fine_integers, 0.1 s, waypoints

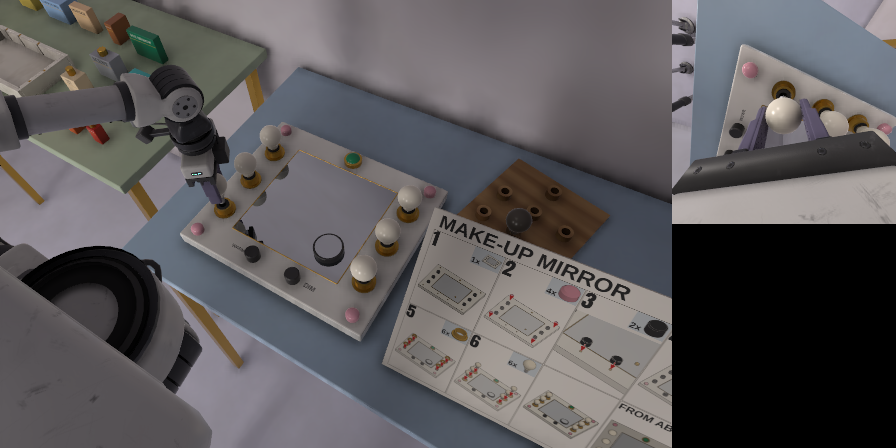R 561 245 107, 0 1 -100, 80 60 1, 44. Base. Camera 239 -264 787, 44 33 -83, 52 -85 -6
56104,24508,10712,-13996,-28105,-185,4351,0,0,0

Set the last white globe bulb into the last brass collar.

56126,24475,10353,-14036,-28106,-174,4053,46,-37,-2
